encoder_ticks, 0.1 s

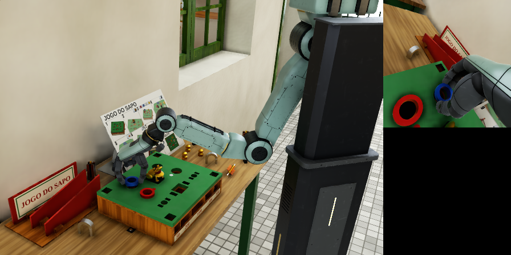R joints -77 14 100 -2 -78 4, 198 573 119, 0 0 -100, 28 96 0, 43, tips 20 23 148, 31 85 150, 8 86 150, -13 51 68. Torso joints 711. Base. Camera -943 705 857, 87 -27 -42, -28 -96 4
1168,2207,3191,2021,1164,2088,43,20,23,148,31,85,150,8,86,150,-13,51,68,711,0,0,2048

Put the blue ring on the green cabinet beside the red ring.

1170,2205,3184,2024,1176,2089,28,22,48,142,29,72,147,8,72,146,-13,51,67,711,0,0,2048
